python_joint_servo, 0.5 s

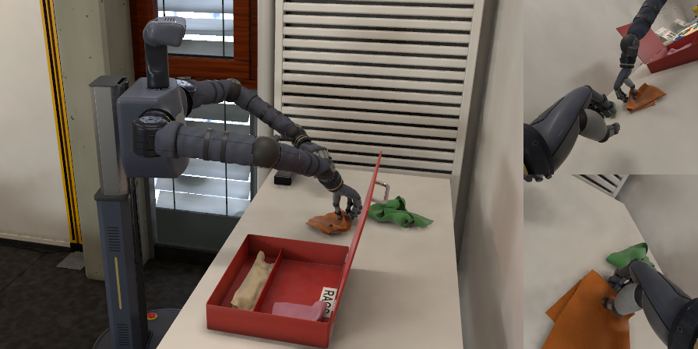R joints 87 8 -116 63 76 -31 37, 661 29 827, 0 0 -100, 83 55 0, 16, tips 15 31 124, 21 62 125, 4 62 125, -13 62 122, -28 64 109. L joints 74 64 -101 90 3 29 75, 572 219 903, 25 -53 -81, -50 64 -58, 18, tips 15 -30 124, 21 -63 126, 4 -63 125, -12 -64 122, -28 -66 109. Torso joints 681. Base. Camera 482 -1881 1747, -5 92 -38, 100 6 0
right.servo_j([1.512, 0.148, -2.032, 1.107, 1.323, -0.547, 0.639])
right.gripper.move(0.016)
right.move_thumb(0.015, 0.031, 0.124)
right.move_index(0.021, 0.062, 0.125)
right.move_middle(0.004, 0.062, 0.125)
right.move_ring(-0.013, 0.062, 0.122)
right.move_little(-0.028, 0.064, 0.109)
left.servo_j([1.299, 1.112, -1.770, 1.564, 0.054, 0.503, 1.309])
left.gripper.move(0.018)
left.move_thumb(0.015, -0.030, 0.124)
left.move_index(0.021, -0.063, 0.126)
left.move_middle(0.004, -0.063, 0.125)
left.move_ring(-0.012, -0.064, 0.122)
left.move_little(-0.028, -0.066, 0.109)
torso.move(0.681)
base.move(0.000, 0.000, 0.000)

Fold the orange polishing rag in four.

right.servo_j([1.519, 0.144, -2.045, 1.105, 1.334, -0.539, 0.641])
right.gripper.move(0.007)
right.move_thumb(0.015, 0.036, 0.124)
right.move_index(0.021, 0.058, 0.125)
right.move_middle(0.004, 0.058, 0.125)
right.move_ring(-0.013, 0.057, 0.122)
right.move_little(-0.027, 0.059, 0.109)
left.servo_j([1.295, 1.110, -1.768, 1.561, 0.056, 0.504, 1.305])
torso.move(0.682)
